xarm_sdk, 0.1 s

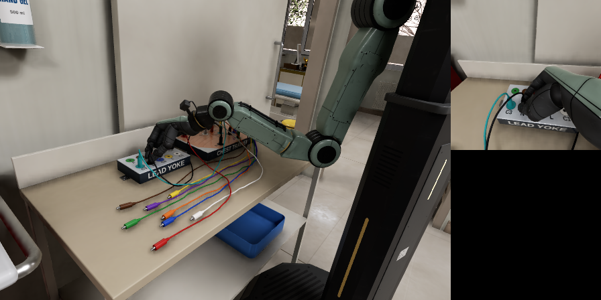R 359 515 59, -8 57 -82, 99 15 1, 0, tips 23 45 147, 23 72 150, 9 54 76, -14 51 68. Base. Camera -378 748 424, 76 -51 -40, -52 -85 9
arm.set_servo_cartesian([359.0, 514.9, 59.0, 179.3, -35.4, 99.0])
arm.set_gripper_position(0)
arm.move_thumb(23.0, 45.2, 147.3)
arm.move_index(23.1, 71.7, 149.8)
arm.move_middle(8.6, 53.5, 76.0)
arm.move_ring(-13.6, 51.5, 67.8)
base.move(0.0, 0.0, 0.0)

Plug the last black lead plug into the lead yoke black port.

arm.set_servo_cartesian([356.7, 514.6, 57.8, 179.9, -35.2, 98.9])
arm.move_thumb(22.8, 44.6, 147.1)
arm.move_index(21.6, 70.5, 149.5)
arm.move_middle(8.5, 53.4, 76.7)
arm.move_ring(-13.6, 51.5, 67.7)
base.move(0.2, 0.0, 0.0)
